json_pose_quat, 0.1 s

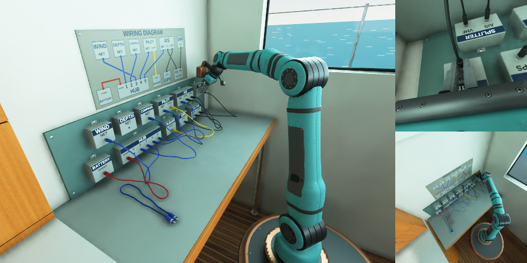R 729 -404 193, 56 0 -83, 0 100 0, 11. Camera 107 696 531, 47 -76 -44, -86 -51 -4
{"arm": {"position": [0.729, -0.404, 0.193], "rotation": [0.290, 0.001, 0.957, 0.000], "gripper": 0.011}}

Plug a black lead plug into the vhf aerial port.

{"arm": {"position": [0.738, -0.404, 0.192], "rotation": [0.295, 0.001, 0.956, -0.001], "gripper": 0.000}}
